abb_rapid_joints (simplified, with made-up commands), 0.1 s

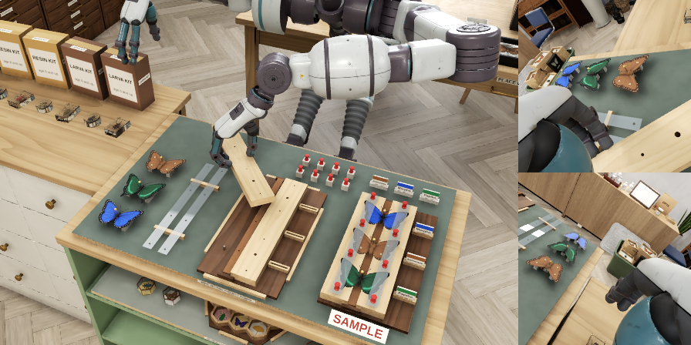R joints 35 86 37 130 86 -90 38, 541 -428 233, 0 0 -100, 100 0 0, 119, tips 21 -14 152, 30 130 154, 6 130 155. L joints 146 31 -104 106 91 -56 30, 722 -59 94, -8 9 -99, -68 73 12, 43, tips 20 -28 154, 33 -91 155, 9 -91 154. Torso joints 275. Base. Camera 1681 393 988, -69 -28 -67, -38 93 0
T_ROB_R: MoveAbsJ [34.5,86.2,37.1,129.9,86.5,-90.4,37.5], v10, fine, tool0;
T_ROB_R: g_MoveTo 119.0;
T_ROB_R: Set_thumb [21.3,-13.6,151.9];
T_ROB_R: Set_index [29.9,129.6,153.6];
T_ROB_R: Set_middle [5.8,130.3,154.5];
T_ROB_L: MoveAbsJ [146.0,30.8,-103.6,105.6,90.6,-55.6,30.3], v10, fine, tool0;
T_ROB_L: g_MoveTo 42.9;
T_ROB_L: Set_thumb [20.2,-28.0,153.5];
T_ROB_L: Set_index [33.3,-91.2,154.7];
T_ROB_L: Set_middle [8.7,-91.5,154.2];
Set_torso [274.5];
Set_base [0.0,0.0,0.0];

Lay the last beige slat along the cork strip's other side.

T_ROB_R: MoveAbsJ [34.4,86.0,37.0,130.0,86.3,-90.4,37.5], v10, fine, tool0;
T_ROB_R: Set_thumb [21.2,-13.5,151.9];
T_ROB_R: Set_index [30.0,129.5,153.6];
T_ROB_L: MoveAbsJ [142.3,31.3,-100.8,99.1,97.2,-56.1,12.0], v300, fine, tool0;
T_ROB_L: g_MoveTo 28.1;
T_ROB_L: Set_thumb [23.9,-57.9,145.2];
T_ROB_L: Set_index [31.9,-78.4,152.4];
T_ROB_L: Set_middle [8.1,-80.7,151.6];
Set_torso [276.2];
Set_base [0.1,0.0,0.0];
